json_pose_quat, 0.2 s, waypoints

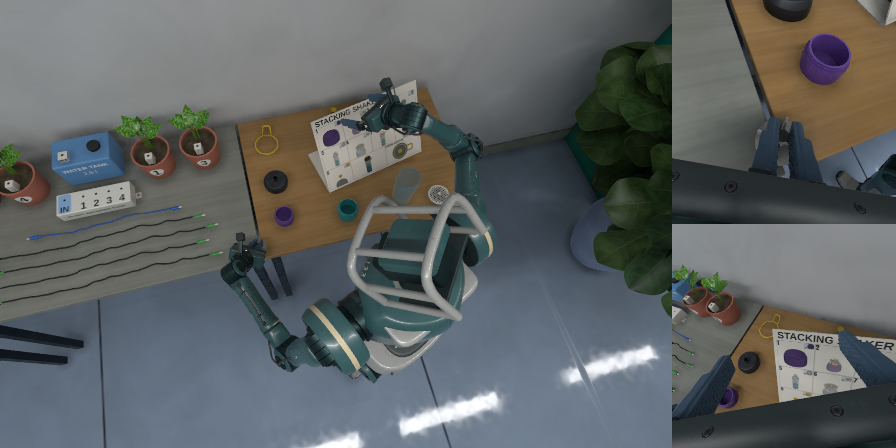R 507 -243 1237, 81 13 -57, 16 -99 0, 110. L 492 192 855, 41 -58 -70, -81 -59 1, 12. Base. Camera -18 300 2194, 28 -26 -93, -62 -78 3
{"right": {"position": [0.507, -0.243, 1.237], "rotation": [0.036, -0.884, -0.073, -0.460], "gripper": 0.110}, "left": {"position": [0.492, 0.192, 0.855], "rotation": [0.179, 0.822, -0.418, 0.342], "gripper": 0.012}, "base": [0.000, 0.000, 0.000]}

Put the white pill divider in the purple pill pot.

{"right": {"position": [0.507, -0.244, 1.237]}, "left": {"position": [0.500, 0.154, 0.882], "rotation": [0.190, 0.807, -0.447, 0.336], "gripper": 0.007}}
